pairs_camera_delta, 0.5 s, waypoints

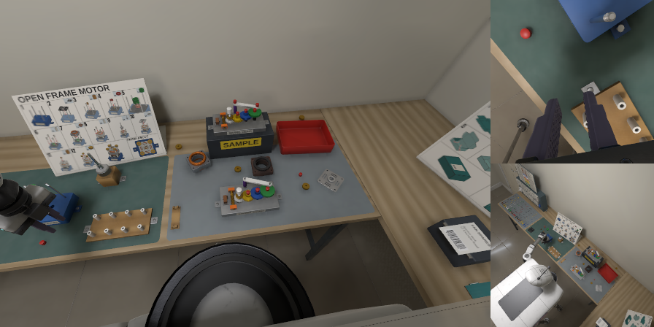R -548 172 588, 1 61 79, 22 -77 60, 25. Base. Head -9 52. Camera 663, 0 -61 -79

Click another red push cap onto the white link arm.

position x=-84 y=+39 z=+18 rotation rx=+0.0 ry=-0.6 rz=+0.1 | base forward=+1 left=+0 turn_left=+0.0 | head pan=-0.1 tilt=+0.0
